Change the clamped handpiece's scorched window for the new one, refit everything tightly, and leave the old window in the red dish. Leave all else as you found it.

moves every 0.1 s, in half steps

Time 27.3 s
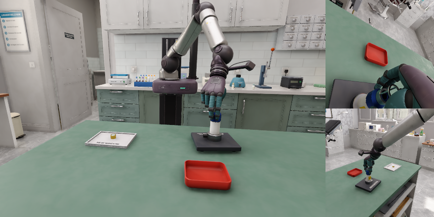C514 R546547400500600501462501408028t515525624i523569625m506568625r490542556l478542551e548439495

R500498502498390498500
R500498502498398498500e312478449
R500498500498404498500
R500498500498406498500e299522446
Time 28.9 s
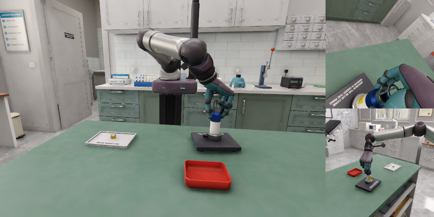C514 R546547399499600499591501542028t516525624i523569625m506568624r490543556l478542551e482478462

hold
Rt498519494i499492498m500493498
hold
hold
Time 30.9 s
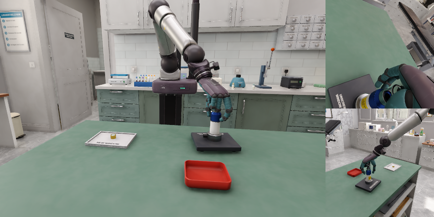C514 R547548401499600502560502420044t515517624i524576625m507576625r490540566l479539559e497440481

R497488497496598499500e709454557
R498488498496596501500e705480557
R498488498496596501500e689502555
R498488498498600502500e677522551
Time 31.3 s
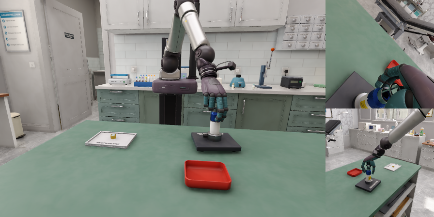C514 R546548400501600502505502400044t515517624i524576625m507576625r490540566l479539560e527434489

R498490498497610503500e666540544
R500490498497618503500
R502492498497624503500
R504494501497626503500
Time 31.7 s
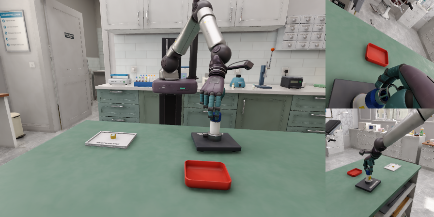C514 R546547400501600501448501414044t515517624i524576625m507576625r490540566l479539560e549440495

R503496503499628504500
R503498503502628502500
R503498505502628502500
R503500505502626502500
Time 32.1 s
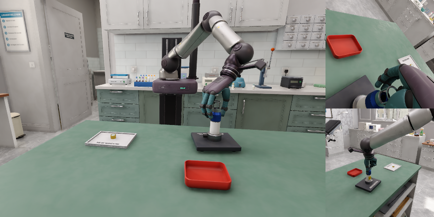C514 R546546399501600499406501466044t515517624i524576625m507576625r490540566l479539560e560453490

R503500505502626500500
R503500507502610500500
R501500506502574500500
hold
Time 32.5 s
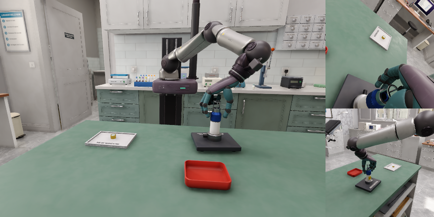C514 R546546399500600499403500524044t515517624i524576625m507576625r490540566l479539560e559467479

hold
hold
hold
hold
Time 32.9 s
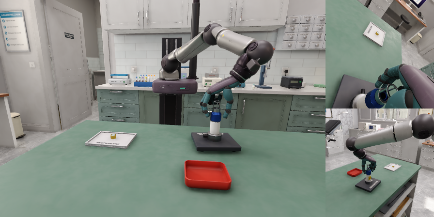C514 R546546400500600500405500530044t515517624i524576625m507576625r490540566l479539560e559469478

Rt500511500i500490500m500490500
Rt500505499i500499500m500499500
Rt500503500i500498500m500498500
R500498502i500496500
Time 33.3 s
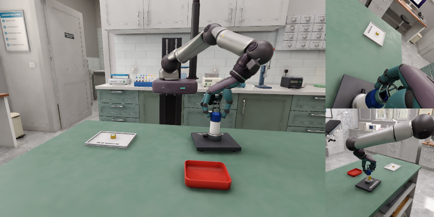C514 R546546400500600500405500530035t515523624i524572625m507572625r490540566l479539560e559469478

Rt500498500i500496500m500500501
Ri500496500m500501500
Rt501507499i499498499m500497499r500500499l500500499
Rt501515497i499494499m499493498r500500497l501500498
Rt502520495i498491498m499491497l501500497
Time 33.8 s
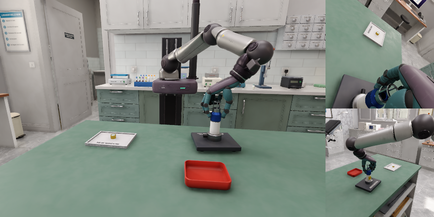C514 R546546400500600500405500530030t515525624i524570625m506570625r490540565l479539559e559469478

Rt501512497i499493498m500495498r500500497
R498498502500484500500i499492498m500494498r500500497l501500497
R498498502500450500500m500494499r500500497
R498496502500414500500r500500497l500501498
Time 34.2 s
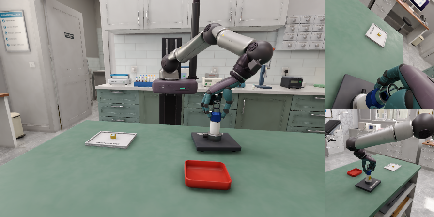C514 R546546400500600500403500523029t515526624i524569625m506570624r490540561l479539555e559467479

R499496504500390500500i499493499r500500497l500500498
R499498504500378500500l500501498
R500498502500374500500t501512497r500501498l500501498
R500498502500374500500t501515497i499492498m500494498
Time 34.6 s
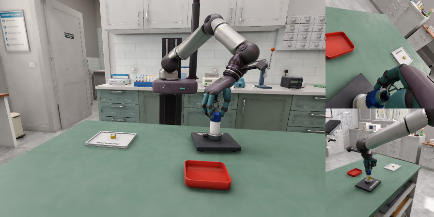C514 R546546400500600501406500465029t515525624i523569625m506569625r490540558l479540552e561454490

R500498502498374500500t501517496m500493498r500501499l500501499
R500498502498374500500t501516496m500494498r500501499l500501499
R499498504498374500500t501518495
R499498504498376500500t501520495i499492498m500493498r499501499
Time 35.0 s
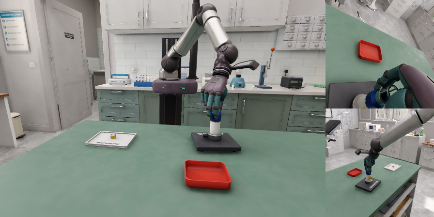C514 R546546400500600501448501415028t515525624i523568625m506569625r490541557l478541551e551441495

R499498504498384500500r499501499
R500500502498390498500t501519495
R500500502498398498500i499491498r500501499e314482450
R500498502498404498500
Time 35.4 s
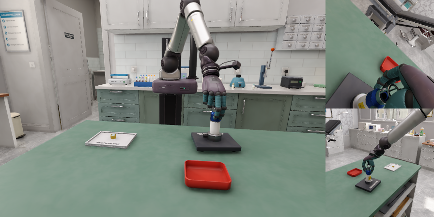C514 R546546400499600501506501400028t515526624i523569625m506569625r490542556l478541551e527434490

R500500502498406498500e301526447
R500500500500402498500
R500498500500394498500e284586441
R500498500501386496500
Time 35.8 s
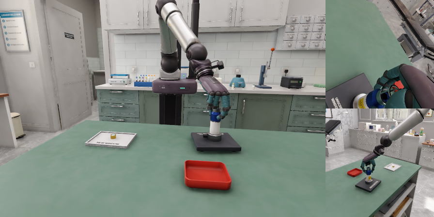C514 R546547400498600501554502416028t513526624i523568625m506569625r490543556l478541551e497439482

R500496500501380494500
R498496500501376494500
R498496500501374494500
R498496500501374496500
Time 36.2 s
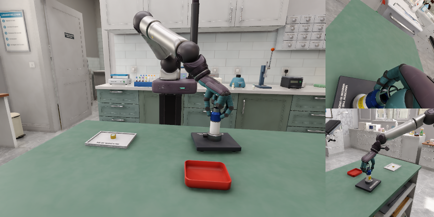C514 R546546400498600500594502465028t514524624i523567625m506568625r490543556l478541551e474459473

R500496500503374497500
R500498500503374497500
R500498502505376497500
R502498502505406497500
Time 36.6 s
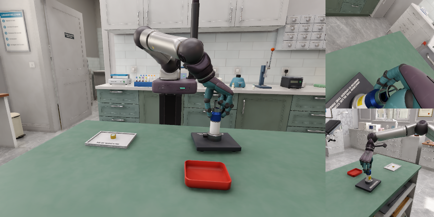C514 R546546400499600499595501530028t516525624i524568625m506568625r490543556l478541551e478476463

hold
R501498504502474498500
hold
hold
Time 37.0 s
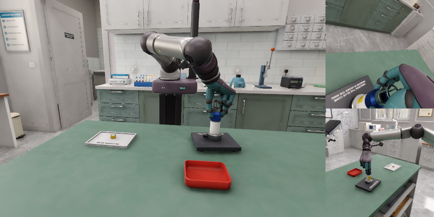C514 R546546400500600499585501552028t516525624i524568625m506568625r490543556l478541551e485481460

hold
R502498502502502500500t499516496i499493498m500495498
R502498502502506500500t499506499i500498500m500498500
R500498502502512500500t500499500i500501500m500501500
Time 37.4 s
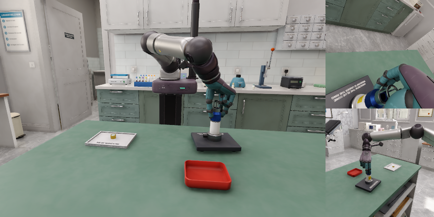C514 R546546400499600499585501552030t516524625i524568626m506569625r490543556l478541551e485481460

R499498504502520498500t500497500i500503500m500503500
R499498504502540498500t500496500i500505500m500505500
R499498504502562498500t499494500i500507500m500506500r500498503l501498502
R497498503500588500500m500505500r500498506l500498505
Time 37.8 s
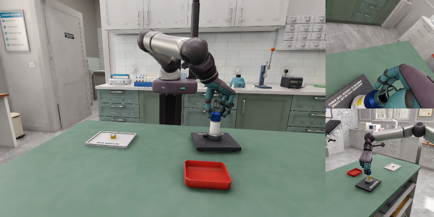C514 R547546400500600500594500533042t516518625i524575626m506574625r490541558l479540552e481478462

R497498503500604500500t499498500r500499505l500498505
R497500503500614500500r500500503
R497500503500618498500r500500502l501500502
R497500503498620498500r500500502l501500502
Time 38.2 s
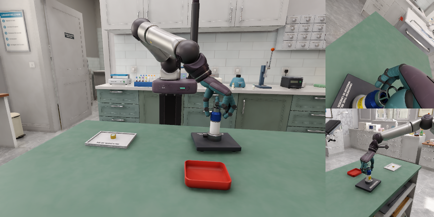C514 R546546400499600501597501475044t515517625i524576625m506576625r490541562l479539557e473465471

R497500503498620498500r500500502
R497500503498620500500r500500502l500500502
R498500502498616500500r500500502
R498496500498610500500e685392554
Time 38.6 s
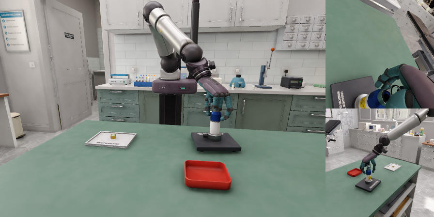C514 R546548400499600502564502423044t515517625i524576625m506576625r490541565l478539559e486445479

R498492498496604499500r500500501e697418555
R498490498496598499500e703444556
R498488498496594499500e703468556
R500488498496594501500e691490554
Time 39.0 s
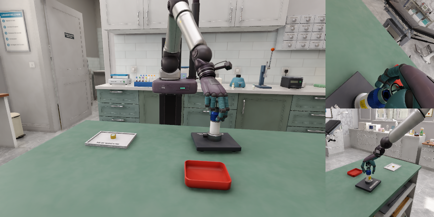C514 R546547400501600502517502401044t515517625i524576625m506576625r490541566l478539559e516435487

R500490498498598502500e683510552
R500492498497606503500e674530546
R500492498497614503500
R500492498497618503500
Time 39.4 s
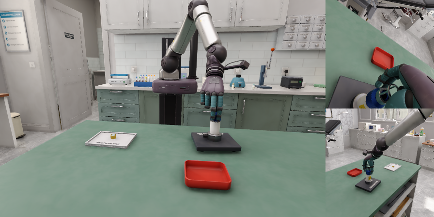C514 R546547400501600501470502405044t515517625i524576625m506576625r490541566l478539559e541437493

R502494500497620503500
R502496502499620504500
R503498503499622504500
R503500505502620502500
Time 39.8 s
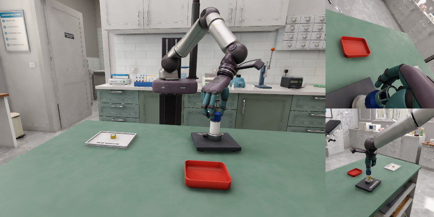C514 R546546399501600500415500448044t515517625i524576625m506576625r490541566l478539559e556447493

R503500505502596502500
hold
hold
R501500504500510500500
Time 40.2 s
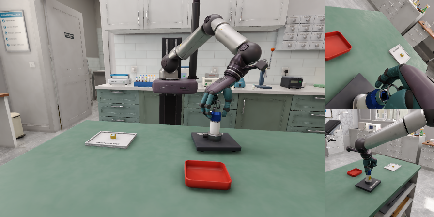C514 R546546400500600500402500479044t515517625i524576625m506576625r490541566l478539559e560456488

hold
hold
hold
Rt500503500i500497500m500498500
Rt500508500i500492500m500492500
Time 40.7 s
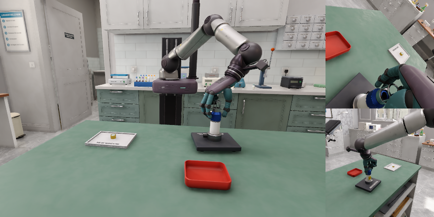C514 R546546400500600500402500480043t515517625i524576625m506576625r490541566l478539559e561456487

Rt500507499i499497500m500498500
Rt500505500i500495500m500496500
Rt500504500i500499500m501500500
hold
Rt500505499i499496499m500498499
Rt501512497i499492498m499493498r500500497l501501498
R497498503500498500500t501518494i499489497m499490497
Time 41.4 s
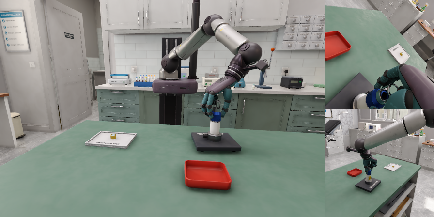C514 R546546400500600500402500480030t515526624i524570625m506571625r490541565l479539559e561457487

R497498503500476500500r500500497l501500497
R498496502500442500500t502519495i499488498m500491498r500500497l500500498
R498496502500412500500l500500498
R498496502500394500500i498489498r500500497l500500498
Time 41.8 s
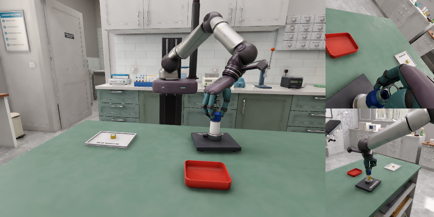C514 R546546400500600500409500459028t515525624i524569626m506569625r490541561l479540555e559452491

R498496502500388500500
R499498504500386500500t502520494r500501497l500501498
R499498504498386498500
R499498504498386498500r500501498l500501498
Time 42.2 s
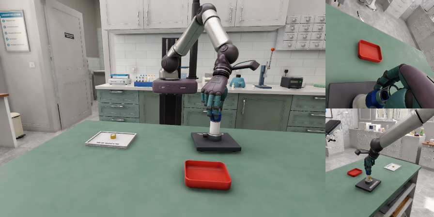C514 R546546400499600501447501415028t516525624i524568626m506568625r490541558l478541553e551441495

R500498502498388498500
R500498502498392500500t500520494r499501498l500501498
R500498502498396500500e318480452
R500498502498402500500e305500448
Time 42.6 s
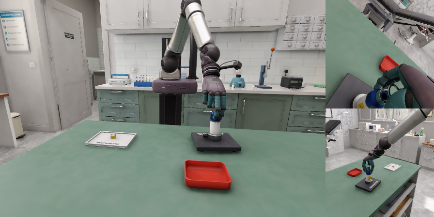C514 R546546400499600501502501400028t516525624i524569626m506568625r490542556l478542551e529434490

R500498502500404498500e294522447
R500498502500402498500e289548446
R500498502501398496500
R500496500501392496500
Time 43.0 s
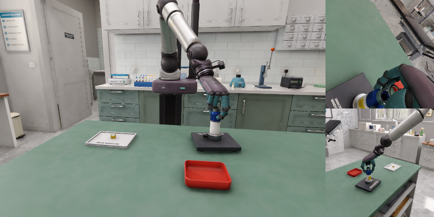C514 R546547400498600501551502414028t515525624i523568626m506568625r490542556l478542551e499438483

R500496500501388494500
R500494500501386494500
R498494500501386494500
R498496500501390496500
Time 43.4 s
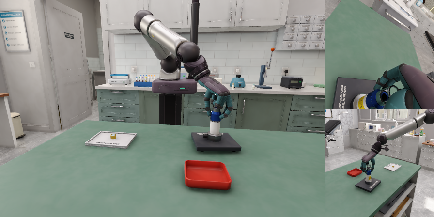C514 R546546400498600500590502457028t516524624i523568625m506568625r490542556l478542551e474458474

R500496500501396496500
R500496502501408496500
R500496502502418498500
R502496502502430498500t498521494i499491498m500495498r500501500
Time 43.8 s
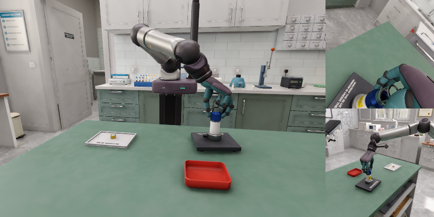C514 R546546400499600499600501507028t517525624i524568626m506568625r490542556l478542551e473472467

R502494502502438498500
R502494502502446498500
R502494502502450498500
R501496504502462500500
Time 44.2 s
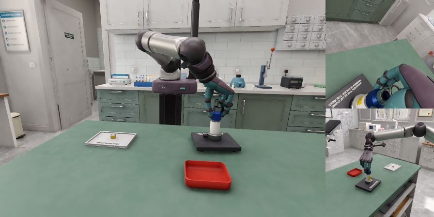C514 R546546399500600499593500537028t515525624i524568626m506569625r490543556l478542551e480478462

hold
hold
hold
hold
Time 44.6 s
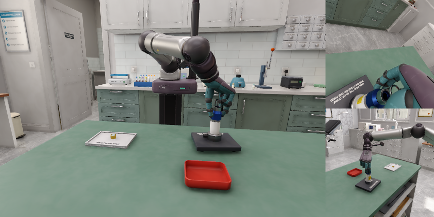C514 R546545400500600499588501547028t515525624i524568626m506569625r490543556l478542551e483480461

hold
R500494502
R499490504
R499482504i498490497m500492497
R499478504
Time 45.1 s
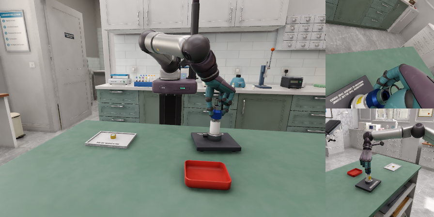C514 R546544400500600499588501547028t514526624i524568626m506569625r490543556l478542551e483479461

R499472504
R499470504502502500500
R499464512502512500500t503519494
R498460526500522500500
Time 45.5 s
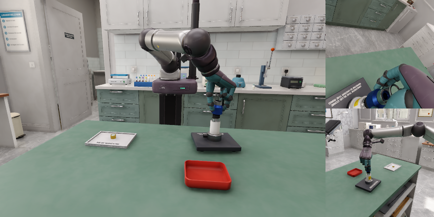C514 R546540400500600500590500544028t513526624i524568625m506569625r490543556l478542551e483477462

R496468554500536500500
R494478583500544500500
R492492603500550498500
R493502609500554498500
